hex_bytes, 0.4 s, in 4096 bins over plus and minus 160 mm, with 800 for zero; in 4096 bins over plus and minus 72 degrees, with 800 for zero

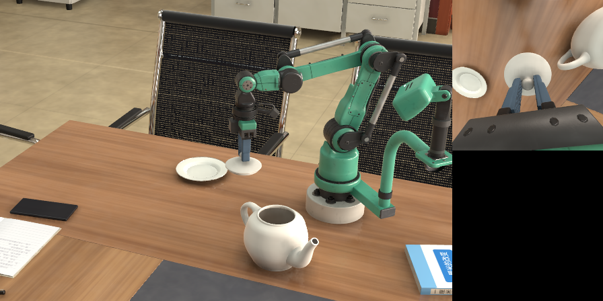R 48 779 1578, 0 100 1, 23 1 -97, 19. Camera 951, 0 44 90, 100 -1 0

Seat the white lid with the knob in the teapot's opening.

785C686F08087FF5CBCD2
